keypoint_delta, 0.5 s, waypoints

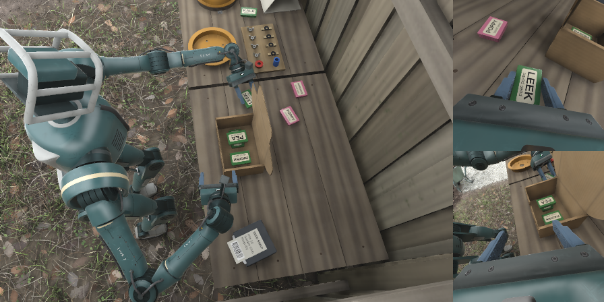R -25 1001 344, -5 57 82, 100 -1 6, 95. L 100 1140 743, 37 62 -69, -88 0 -47, 53. Base. Camera 1171, 0 92 40, 100 0 0

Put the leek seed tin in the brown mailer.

R500500500 L442431475478496499472494473 B500500500
